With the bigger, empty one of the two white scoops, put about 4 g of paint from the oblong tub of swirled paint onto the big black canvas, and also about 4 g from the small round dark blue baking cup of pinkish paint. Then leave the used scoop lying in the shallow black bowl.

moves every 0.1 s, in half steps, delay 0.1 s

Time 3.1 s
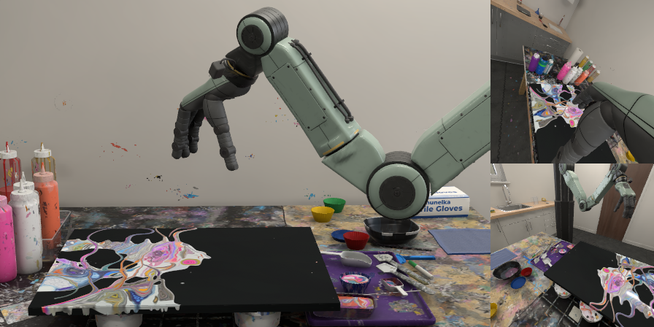C514 R482573563500600500427500568115t519487648i527625649m505626650r484626645e565578531

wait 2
Ri501500500m501500500r500488501
Ri502500500m502500500r500451492
Ri503500500m502500500r502430465
Rm502500500r503441438
Rr503473446
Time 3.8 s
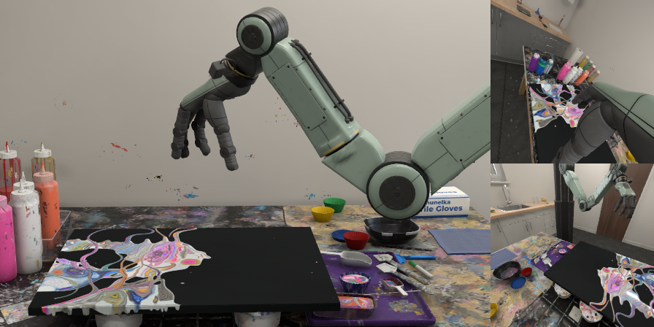C514 R482573563500600500427500568115t519487648i530625649m507626650r484562623e565578531

Rr501495471
Rr500500491
hold
R500504500r500500499
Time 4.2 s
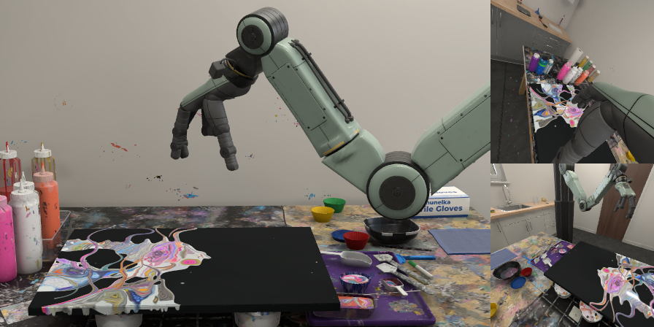C514 R482574563500600500427500568115t519487647i530625649m508626650r486548580e565578531

R500518500e500518500
R500534500e500536500
R500546500e502546500
R500552500e506548499
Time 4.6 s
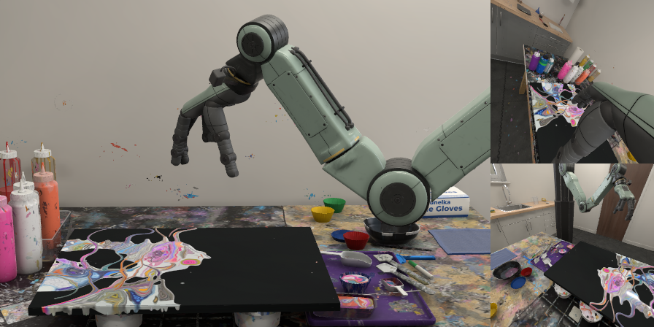C514 R482579563500600500427500568115t519487647i530625649m508626650r486548580e565585531

R500548500e504544500
R500538500e500540500
R500536500e498538500
R500534500e498538500
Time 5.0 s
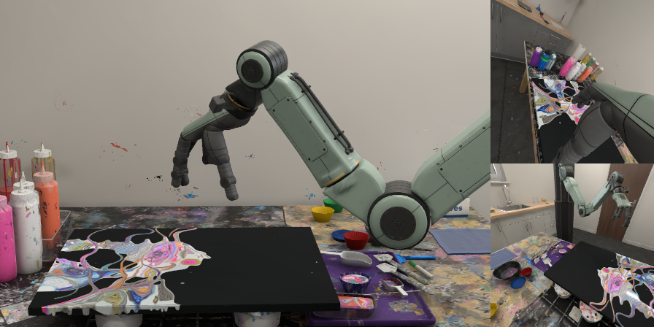C514 R482589563500600500427500568115t519487647i530625649m508626650r486548580e566595531

R500524500e492530503
hold
hold
hold
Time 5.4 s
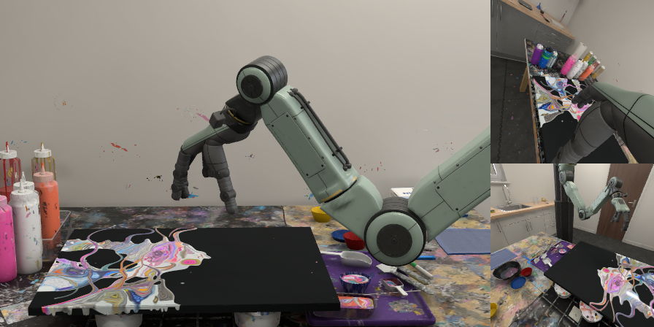C514 R482593563500600500427500568115t519487647i530625649m508626650r486548580e565598531

hold
hold
R509506513500504500500t500502501i500495501m500498500
R520510526500508500500t500506501i500492501m500494500
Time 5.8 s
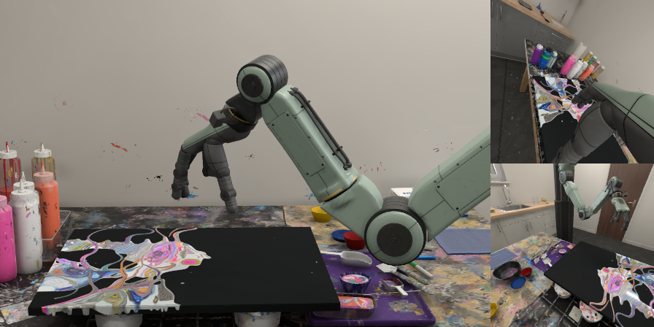C514 R482594563500600500427500569115t519487647i530625649m508626650r486548580e565599532

R529514536500512500500t500509501i500490500m500491500
R536516545502514500500t500511501i500490500m500490500
R543520552502516500500t500509501i500490500m500489500
R549522558502518500500t500506500i500490500m500489500
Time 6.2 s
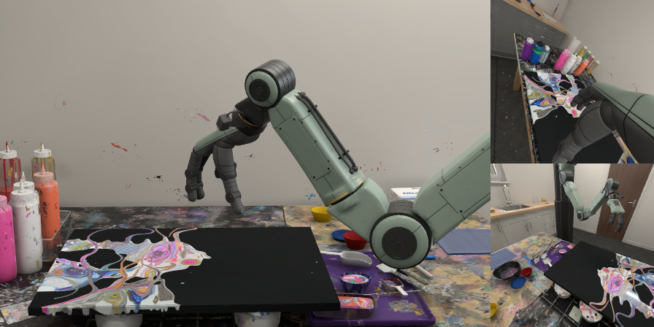C514 R489597572500600501434499575097t520497649i530611650m508615650r486548580e570602535

R554524566502522500500t500504499i500489500m500489500
R558528571502524500500t500502498i500489500m500489500
R561530575502524500500t500506499i500489500m500489500
R561532577502524500500t500508500i500489500m500489500
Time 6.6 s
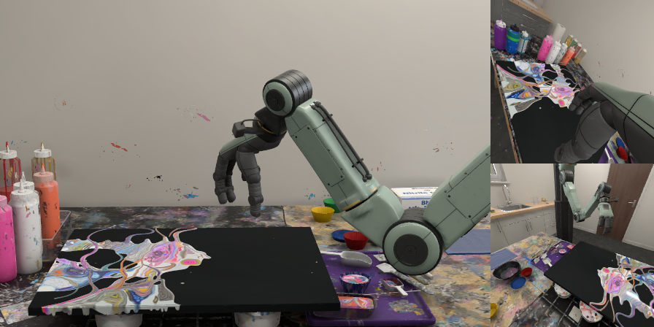C514 R502603587500600502448498585076t520504649i530597650m508601650r486548580e578607539

R563532579502524500500t500510500i500490500m500490500
R563532579502524500500t500511500i500489500m500490500
R563534577504526500500t500511500i500489500m500489500
R561532577504526500500t500511500i500494500m500489500
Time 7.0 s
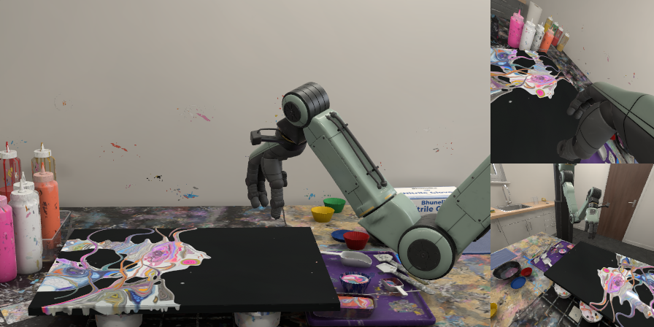C514 R515610605500600503464497593050t520516649i530584650m508587650r486548580e587611544

R561534577502524500500t500511500i500496500m500495500
R561534575502524500500t500511500m500496500
R559534573504524500500t500507500m500499500
R556534569504522500500t500508498i500495498m500494498r500500499
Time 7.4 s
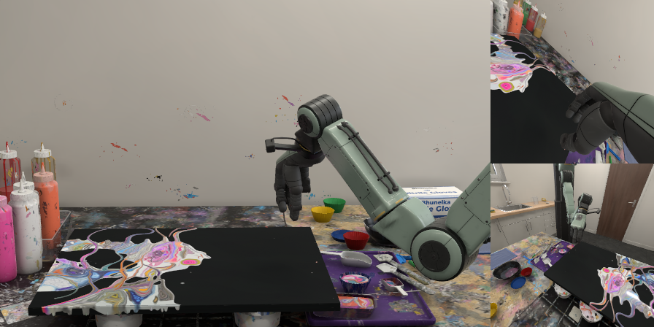C514 R529617622500600504483496598030t520529649i530578650m508579650r486548580e593613548

R552532564502520500500t500501500i501500500m500499500r500501500
R547530558502518500500t500503500i500501500
R543528552504518500500t500508498i500497499m500498499r500500499
R540530549504516500500t499500500i500501500m500501500r500499500
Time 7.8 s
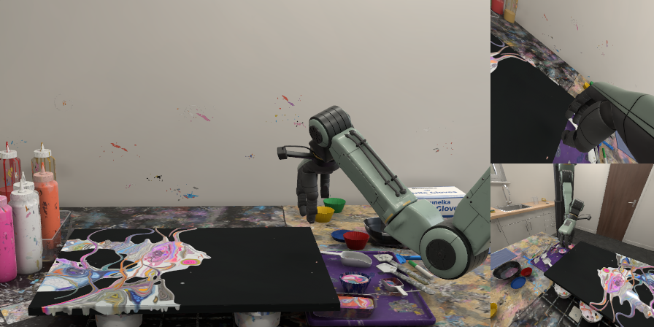C514 R540624636501600505498495600024t520534648i531577650m508577650r486549580e598613551

R538532547502516500500t500499500
R538532549502516500500t500497501r500500501
R538532549502516500500
R538532545502514500500
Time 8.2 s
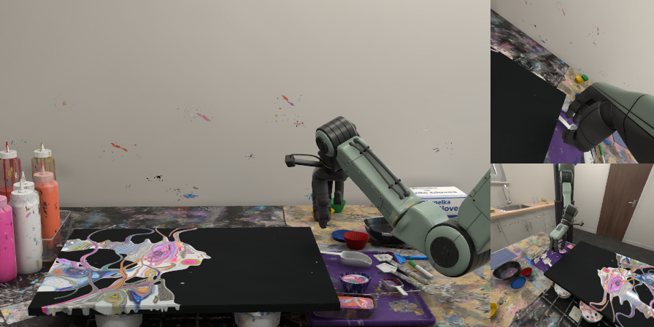C514 R549632647501600506510494599024t520535648i531578650m508577650r486548580e600613555

R534532543502514500500
R532530539502514502500
R529526534502510500500
R525524528502508500500
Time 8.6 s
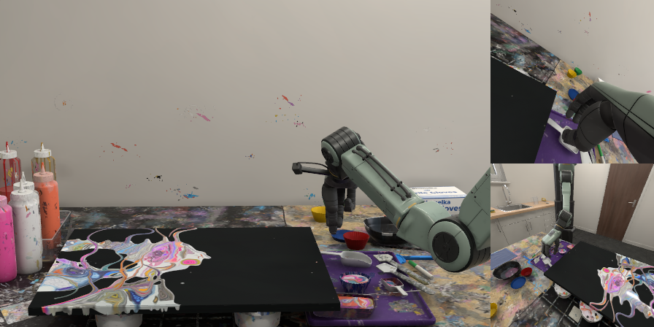C514 R556639656502600506521494598024t520535648i531578650m508578650r486548580e602612558

R518518523502508500500
R513512515502506500500
R507506507
hold
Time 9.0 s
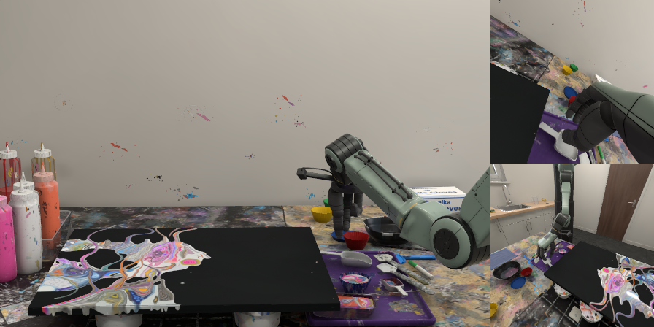C514 R560642661502600507525493596024t520535648i531578650m508578650r486548580e603612559

hold
hold
hold
R488514499
R478530500
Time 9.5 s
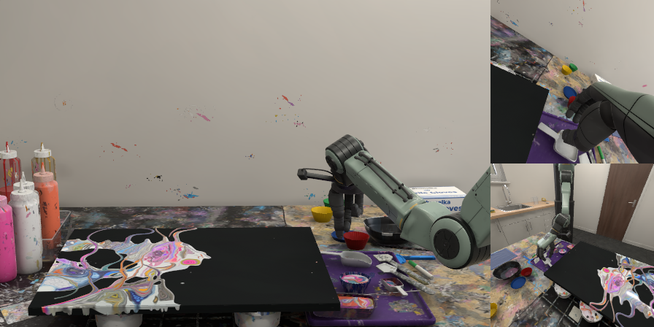C514 R559643661502600507525493596024t520535648i531578650m508578650r486548580e603612559

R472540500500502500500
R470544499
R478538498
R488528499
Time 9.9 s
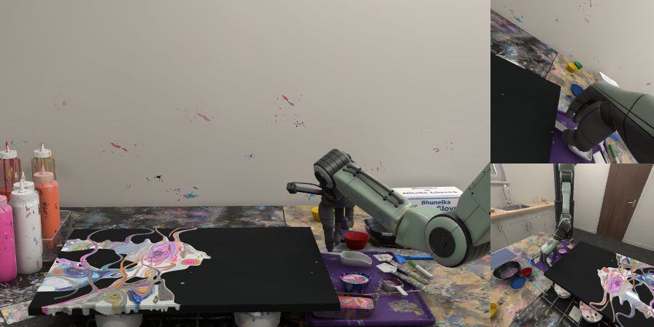C514 R553653661502600507526493596024t520535648i531578650m508578650r486548580e600611559

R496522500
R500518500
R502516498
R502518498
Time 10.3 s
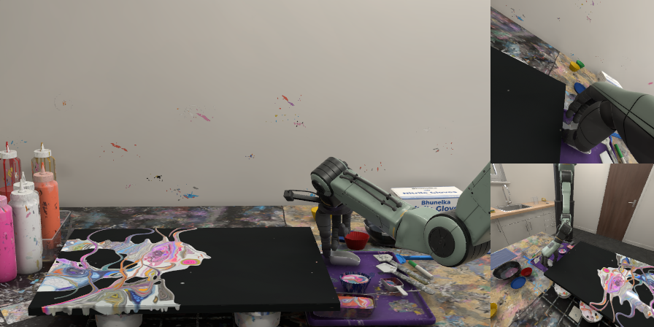C514 R553655661502600508526492596024t520535648i531578650m508578649r486548580e600611559

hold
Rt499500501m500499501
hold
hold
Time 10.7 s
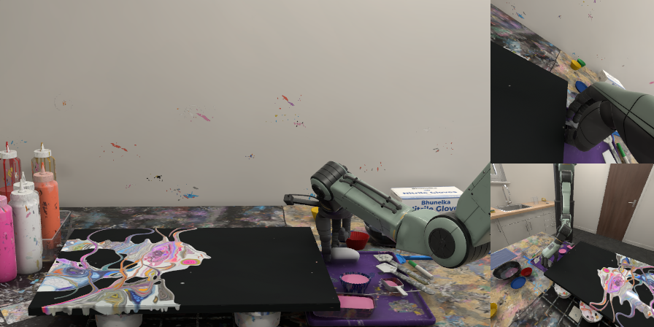C514 R553657661502600507526493596024t520534649i531578650m508578650r486548580e601611558

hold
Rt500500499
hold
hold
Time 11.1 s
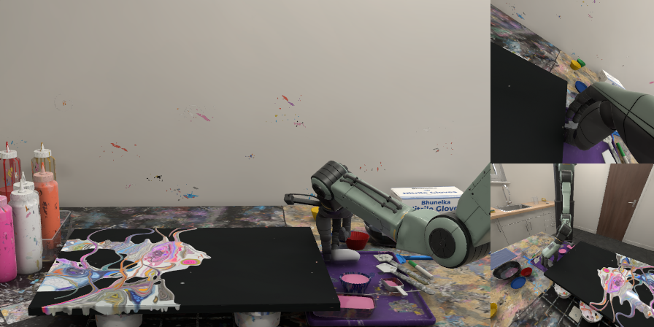C514 R553657661502600507526493596024t520535649i531578650m508578650r486548580e601611558

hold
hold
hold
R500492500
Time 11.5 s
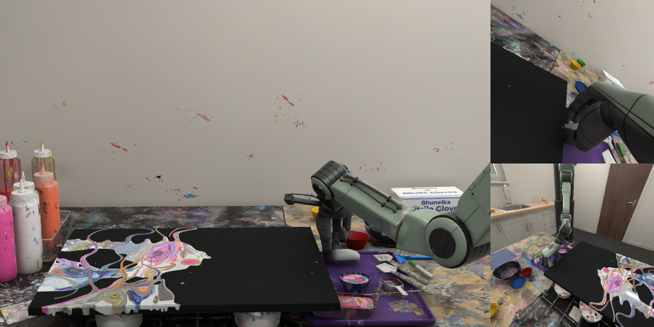C514 R553657661502600507526493596024t520535648i531578650m508578650r486548580e601611558

R500482500t500498500i500502500m500502499
R502474500t500494500i500506500m500506499
R504472500t500491500i500509500m500509500
R508472501500494500500t500489500i500510500m500510500
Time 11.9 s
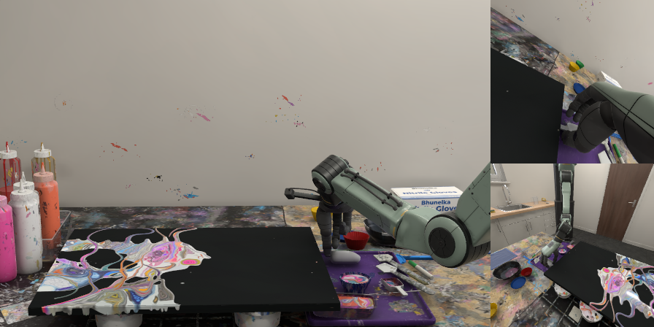C514 R553652660502600507526493596035t519529648i531583650m508584650r486548580e600611559

R510472503500486500500t500489500i500511500m500511500
R514474503500478500500t500489500i500511500m500511500
R518476502500472500500t500492500
R516482501500472500500
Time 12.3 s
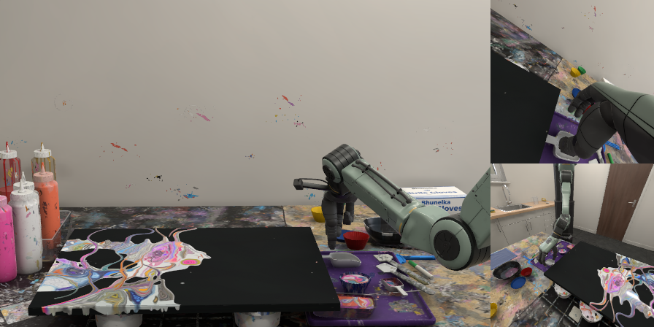C514 R556646661501600508511492599061t519516648i531597650m508597650r486548580e605613558

R512486501500478500500
R506492501500488500500
hold
hold
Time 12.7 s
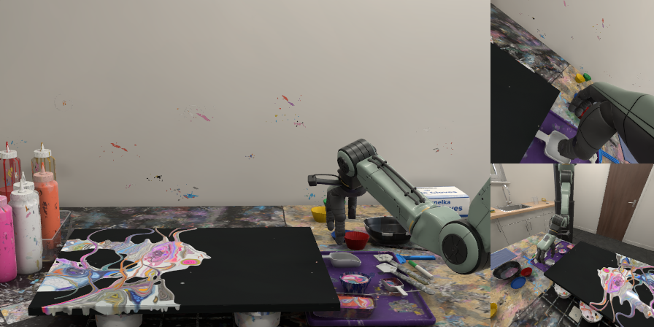C514 R558644661500600508500492600064t519515648i531598650m508598650r486548580e607614557

hold
hold
R509512485500496500500
R515524471500494500500
